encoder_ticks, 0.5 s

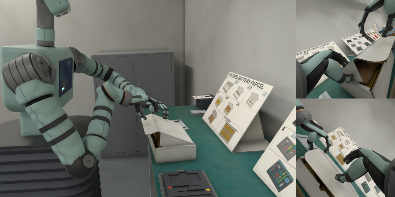R joints 30 14 -47 131 14 -104 74, 425 6 156, 45 12 -88, 85 24 47, 43, tips 13 11 104, 18 67 105, 4 68 105. L joints 41 65 -61 113 -25 -9 116, 477 113 94, 21 -63 -75, -76 38 -53, 33, tips 10 -17 104, 18 -62 105, 4 -63 105. Torso joints 237. Base. Camera 373 -940 463, 5 97 -25, 100 -6 -4
2387,2204,1510,3538,2207,867,2895,43,13,11,104,18,67,105,4,68,105,2514,2785,1353,3336,1765,1949,3370,33,10,-17,104,18,-62,105,4,-63,105,237,0,0,2048

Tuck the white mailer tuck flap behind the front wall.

2394,2246,1481,3479,2165,958,2922,44,12,11,104,17,67,105,4,68,105,2576,2915,1303,3462,1855,1780,3443,36,13,-15,104,18,-64,105,4,-63,105,236,0,0,2048
